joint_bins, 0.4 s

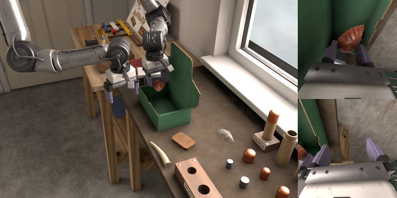R joints 32 6 -56 87 30 -101 56, 448 15 142, 0 0 -100, 0 -100 0, 94. L joints 13 26 -36 107 24 -100 27, 409 194 119, 6 6 -100, -21 -98 -7, 51. Torso joints 491. Base. Camera 1243 -374 738, -69 44 -58, 54 84 -1

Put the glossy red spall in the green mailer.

128 128 128 128 128 128 128 255 127 127 127 122 127 134 126 130 128 128 128 128
